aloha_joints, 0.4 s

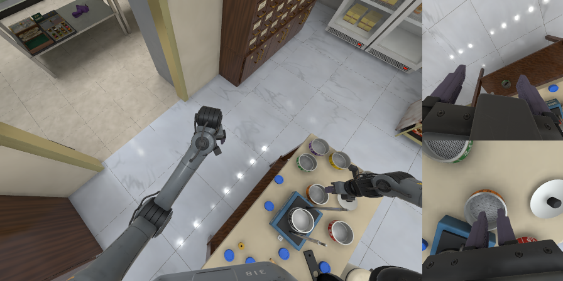R joints 36 90 -93 94 -32 -3 -75, 208 -592 98, 0 1 -100, -23 -97 -1, 19. L joints 23 -8 -40 90 21 -115 20, 462 -28 261, 0 0 -100, 0 -100 0, 94. Torso joints 546. Base. Camera 216 -6 913, 36 -4 -93, -11 -99 0
[0.407, -0.140, -0.691, 1.579, 0.370, -2.007, 0.350, 1.00, 0.623, 1.579, -1.627, 1.645, -0.565, -0.048, -1.303, 0.21, 0.546, 0.000, 0.000, 0.000]

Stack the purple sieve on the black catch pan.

[0.407, -0.140, -0.690, 1.579, 0.370, -2.007, 0.350, 1.00, 0.762, 1.295, -1.511, 1.260, -0.820, 0.015, -1.625, 0.21, 0.546, 0.000, 0.000, 0.000]
